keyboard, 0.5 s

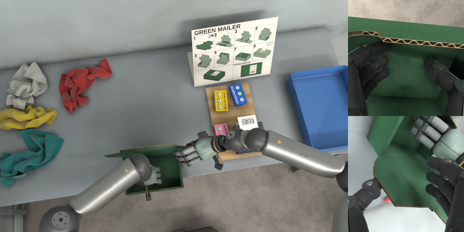R 46 1137 240, -71 71 -1, -51 -52 -68, 59, tips 0 -40 145, 23 37 147, 0 37 147, -23 37 147. L -106 1282 155, 0 100 0, -99 0 -14, 52, tips 0 36 145, 23 -34 146, 0 -33 146, -23 -33 146. Base. Camera 1302, 0 95 32, 100 0 0

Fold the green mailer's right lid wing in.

R> a29 f2 s35 e9 l2 x18 thumb 0 13 -3 index 0 -7 -1 middle 0 -7 -1 ring 0 -7 -1 L> d1 thumb 0 -1 1 index 0 -1 0 middle 0 -1 0 ring 0 -2 0
